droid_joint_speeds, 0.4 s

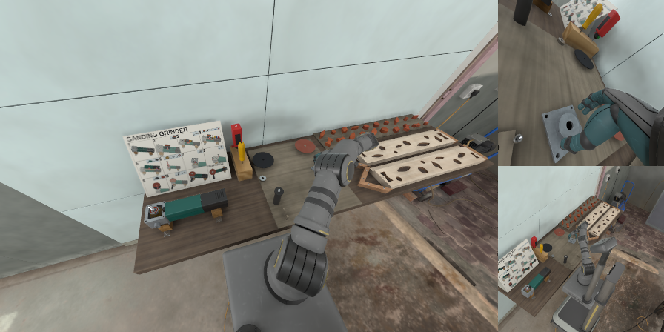R joints 40 65 -34 51 66 88 -119, 437 -362 48, 0 0 -100, 70 71 0, 55, tips 13 5 105, 18 73 105, 3 73 105. Torso joints 586. Base. Camera 14 137 674, 63 -17 -76, -27 -96 0

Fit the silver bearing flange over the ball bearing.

[0.01, 0.04, 0.02, 0.02, 0.01, -0.04, -0.04, 0.31, 0.000, 0.000, 0.000, 0.000, 0.000, 0.000, 0.000, 0.000, 0.000, 0.000, 0.000, 0.000, 0.000]
